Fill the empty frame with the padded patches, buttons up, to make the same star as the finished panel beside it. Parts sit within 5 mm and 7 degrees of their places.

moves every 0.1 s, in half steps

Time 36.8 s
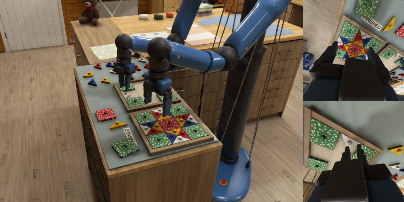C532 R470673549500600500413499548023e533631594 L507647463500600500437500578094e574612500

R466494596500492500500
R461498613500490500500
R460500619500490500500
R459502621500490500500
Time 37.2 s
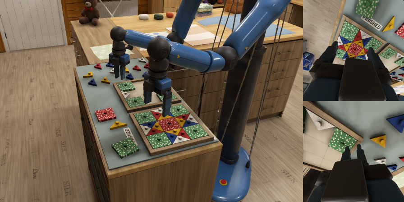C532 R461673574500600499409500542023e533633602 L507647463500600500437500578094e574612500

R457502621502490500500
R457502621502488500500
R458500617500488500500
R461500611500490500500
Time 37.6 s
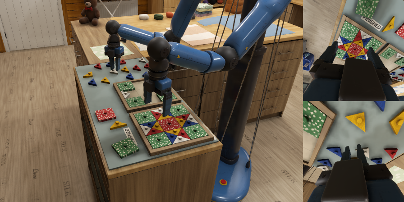C532 R452673600500600499406501534023e530633610 L507647463500600500437500578094e574612500

R468502592502494500500
R480500559502496500500
R489500531
hold
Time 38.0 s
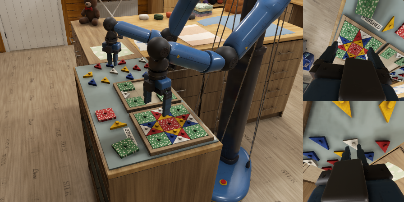C532 R448673612500600499405501532023e526631614 L507647463500600500437500578094e574612500

hold
hold
hold
hold
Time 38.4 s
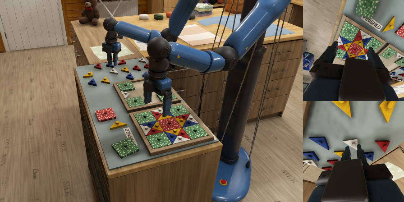C532 R448673612500600500405500532023e526631614 L507647463500600500437500578094e574612500

R500516500500498500500
R500530500
R502534500
R500528500
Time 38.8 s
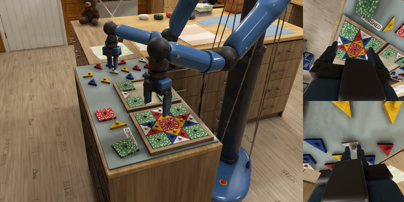C532 R448680612500600500405500531023e527632614 L507647463500600500437500578094e574612500

R500518500
R500510500
R502504500
hold
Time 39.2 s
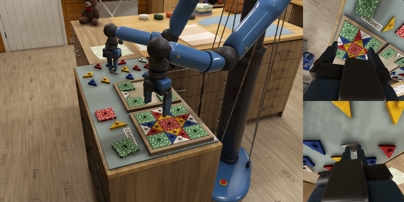C532 R448682612500600500405500531023e527632614 L507647463500600500437500578094e574612500

hold
R500500500
R500500502500500500477
hold
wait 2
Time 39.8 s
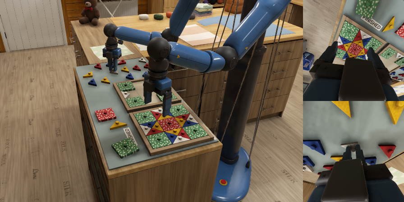C532 R448682612500600500405500531013e527632614 L507647463500600500437500578094e574612500

hold
hold
R500496498
R500480500
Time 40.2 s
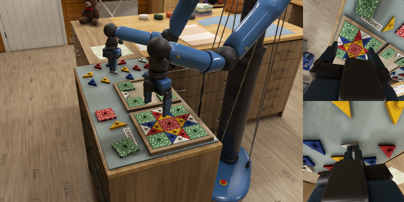C532 R448681612500600500405500531013e527632614 L507647463500600500437500578094e574612500

R502464498
R507460493500504500500
R513464482500510500500
R532476455500524500500
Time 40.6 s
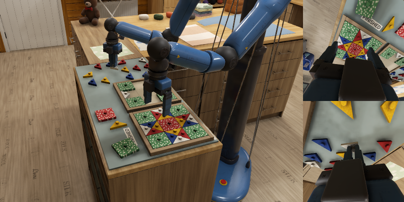C532 R450673609500600500407500537013e527632613 L507647463500600500437500578094e574612500

R551488427500540500500
R564496409500552500500
R572498398498558500500
R574500395498560500500
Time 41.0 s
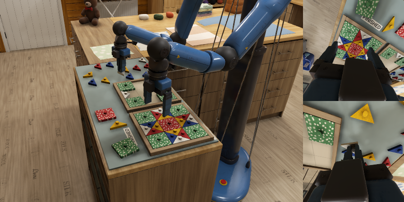C532 R462672591499600500425499566013e538635609 L507647463500600500437500578094e574612500

R574500395498560498500
R574502395498560498500
R572502395498562500500
R572500395498562500500
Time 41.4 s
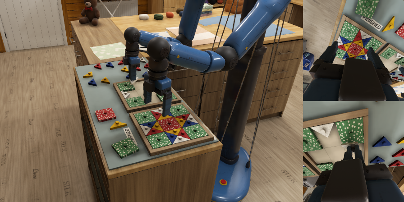C532 R479672568499600500463499593013e545637606 L507647463500600500437500578094e574612500

R574500395498560500500
R574500395498560500500
R572500395498560500500
R568500400498556498500
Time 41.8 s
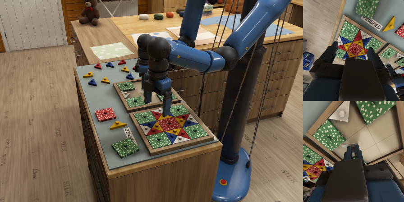C532 R497672542499600501513499599013e548636600 L507647463500600500437500578094e574612500

R562500409498552498500
R546500433498538500500
R527500460498522500500
R511498482498510500500
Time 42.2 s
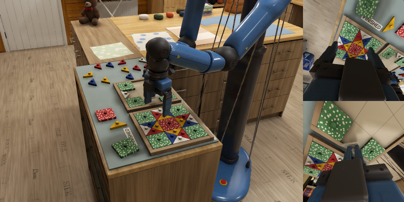C532 R505672530500600500536500593013e548635594 L507647463500600500437500578094e574612500

hold
hold
hold
hold
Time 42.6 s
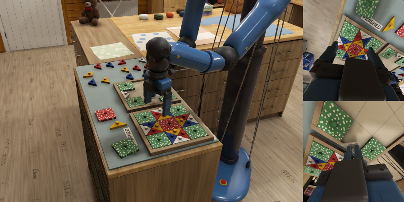C532 R505672529500600500537500593013e548635594 L507647463500600500437500578094e574612500

R498506498
R499514496
R499516496
R500516500
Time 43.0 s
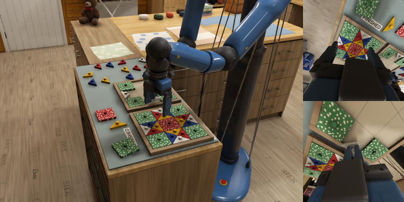C532 R505675528500600500537500593013e548635594 L507647463500600500437500578094e574612500

R500518500
R500520500
R502516498
R502510498
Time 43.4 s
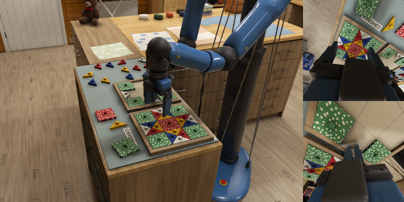C532 R505679528500600500537500593013e548635594 L507647463500600500437500578094e574612500

R500506498
R500504498
R500502500
hold
R500500500500502500500
